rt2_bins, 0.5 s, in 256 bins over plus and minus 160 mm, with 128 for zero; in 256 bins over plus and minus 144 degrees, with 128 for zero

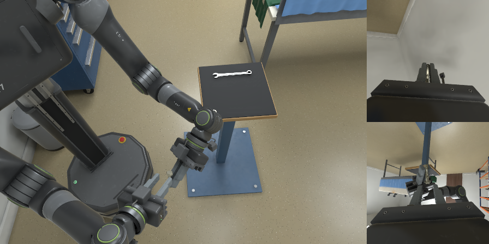R 552 65 191, -23 84 -50, -93 -34 -15, 28. L 558 92 130, 8 -87 -48, 91 -13 39, 8. Camera 751 -19 824, -38 35 -86, 74 67 -5

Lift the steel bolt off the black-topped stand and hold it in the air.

0 122 150 114 128 128 128 189 128 128 128 128 128 128 255
